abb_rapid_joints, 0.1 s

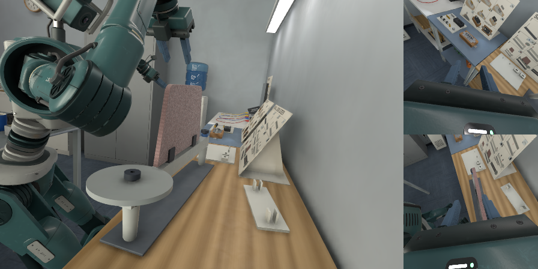R joints 77 67 -18 119 -65 99 8, 350 -245 392, 42 56 -71, 80 -60 0, 50. L joints 98 97 -74 129 -113 67 45, 443 424 291, 81 13 -57, 16 -99 1, 44. Torso joints 351. Base. Camera 210 -868 337, 34 91 -22, 94 -33 11
T_ROB_R: MoveAbsJ [76.7,67.5,-18.1,119.3,-64.6,98.5,7.8], vmax, fine, tool0;
T_ROB_R: g_MoveTo 49.7;
T_ROB_L: MoveAbsJ [98.0,97.2,-74.4,129.0,-112.9,67.3,44.8], vmax, fine, tool0;
T_ROB_L: g_MoveTo 44.3;
Set_torso [351.2];
Set_base [0.0,0.0,0.0];

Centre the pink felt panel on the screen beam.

T_ROB_R: MoveAbsJ [88.7,65.7,-21.0,116.4,-59.6,103.8,13.0], vmax, fine, tool0;
T_ROB_L: MoveAbsJ [99.4,97.3,-75.8,129.0,-113.0,67.3,44.8], vmax, fine, tool0;
Set_torso [352.0];
